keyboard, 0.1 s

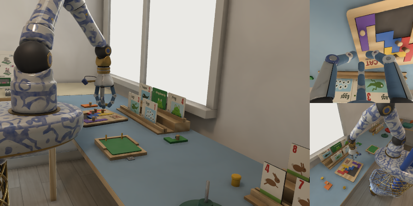R -220 297 1299, 4 100 0, 2 0 100, 26, tips 0 -21 146, 18 10 146, -18 10 147. Base. Camera 1127, 1 21 98, 100 -6 0

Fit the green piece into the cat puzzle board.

> d13 s27 q2
